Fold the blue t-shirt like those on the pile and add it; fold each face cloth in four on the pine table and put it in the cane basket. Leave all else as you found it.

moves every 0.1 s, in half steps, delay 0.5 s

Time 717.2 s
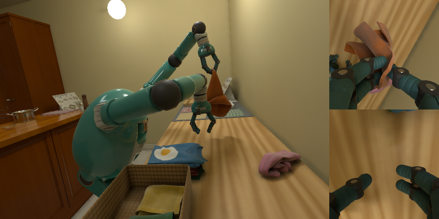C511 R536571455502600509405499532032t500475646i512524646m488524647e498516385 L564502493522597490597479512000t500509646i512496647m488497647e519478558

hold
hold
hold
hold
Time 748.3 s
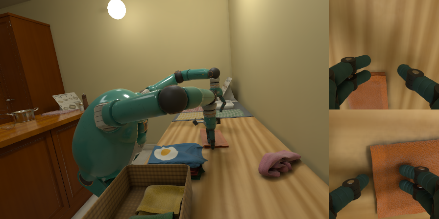C511 R546591457502599510516490598040t500471645i512528646m488528646e503521391 L576565531500600500597500477036t500527645i512474647m488474647e525506587

R500506500t500501501
Ri500500501m500500501
hold
Rt500504500i500496500m500496500
Rt500505500i500495500m500495500
R500506500t500505500i500494500m500494500
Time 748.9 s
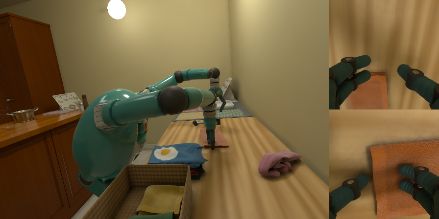C511 R546592457502599510516490598040t500471646i512528647m488528647e503521391 L576565531500600500597500477036t500527645i512474647m488474647e525506586

Rt500505500i500495500m500495500
Rt500505500i500494500m500494500
Rt500505500i500494500m500494500
Rt500505500i500494500m500494500
Rt500505500i500494500m500494500
Rt500506500i500494500m500494500
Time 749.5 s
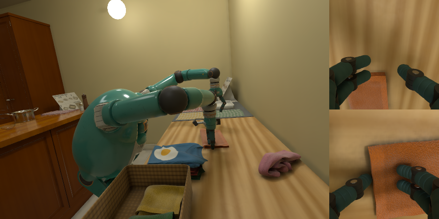C511 R546592457502599510516490598031t500475646i512524647m488524647e503521391 L576565532500600500597500477036t500527645i512474647m488474647e525506587

Rt500505500i500493500m500494500
Rt500505500i500493499m500493499
Rt500506500i500493499m500493499
R499508497i500493499m500493499
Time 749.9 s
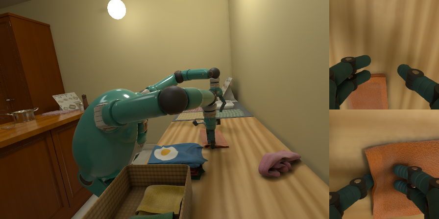C511 R546592457502599511516489598021t500481646i512519647m488519647e503521391 L576565532500600500597500477036t500527645i512474647m488474647e525506587

Rt500506500
R499506497t500506500i500499500m500494500
Rt500507499i500499499
Rt500502498m500496499
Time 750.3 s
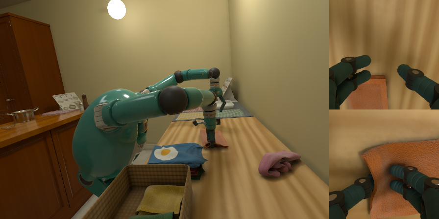C511 R546591458502599511516489598009t500487646i512514647m488513647e503521390 L576565532500600500597500477036t500527645i512474647m488474647e525506587

Rt500509496i500492498m500493497
Rt500515493i500487496m500488495
R499506497t500520490i500484494m500485493
Rm500486494
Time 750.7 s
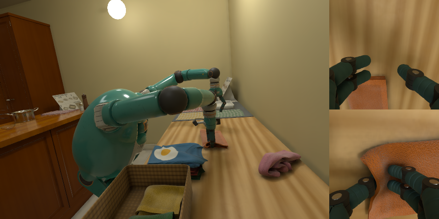C511 R546591457502599511516489598005t500490647i512514647m488511648e503521390 L576565531500600500597500477036t500527645i512474647m488474647e525506586

Rt500518491
hold
hold
hold
hold
hold
hold
R500506500
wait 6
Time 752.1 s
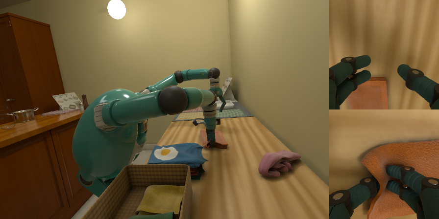C511 R546591457502599510516489598001t500492646i512511647m488510647e503521391 L576565531500600500597500477036t500527645i512474647m488474647e525506586

hold
R499490502
R500480504
R501472507500498500500
R501464512
R503458519499498502500
R502454525
R503458532497500501500
R505460537
